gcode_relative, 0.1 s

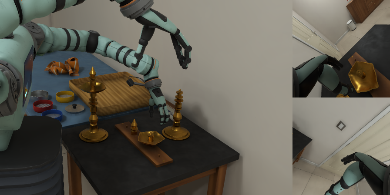R 416 -334 490, 0 0 -100, 100 0 0, 81, tips 13 -10 103, 18 89 104, 3 90 105. L 531 135 116, 0 0 -100, -41 91 0, 55, tips 13 -5 104, 18 -73 105, 3 -73 105. Base. Camera 263 -981 701, 18 90 -40, 98 -18 5

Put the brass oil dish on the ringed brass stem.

T2 G91 G1 X-6.5 Y-4.4 Z-6.6 A0.0 B0.0 C0.0 S55.9
